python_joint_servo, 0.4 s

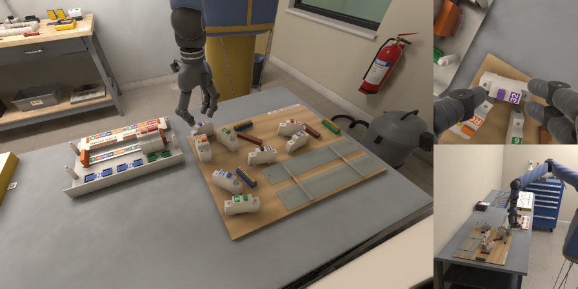R joints 103 38 -114 115 -72 2 28, 680 -180 960, 1 -1 -100, -74 68 -1, 47, tips 0 -35 176, 15 35 177, -15 35 178. Torso joints 763. Base. Camera 1186 -134 1337, -70 1 -71, 5 100 -3
arm.servo_j([1.796, 0.658, -1.992, 2.007, -1.251, 0.032, 0.492])
arm.gripper.move(0.047)
arm.move_thumb(0.000, -0.035, 0.176)
arm.move_index(0.015, 0.035, 0.177)
arm.move_middle(-0.015, 0.035, 0.178)
torso.move(0.763)
base.move(0.000, 0.000, 0.000)

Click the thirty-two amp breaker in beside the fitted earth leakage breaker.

arm.servo_j([1.761, 0.658, -1.999, 1.997, -1.229, -0.006, 0.491])
arm.gripper.move(0.051)
arm.move_thumb(0.000, -0.038, 0.176)
arm.move_index(0.015, 0.036, 0.178)
arm.move_middle(-0.015, 0.036, 0.178)
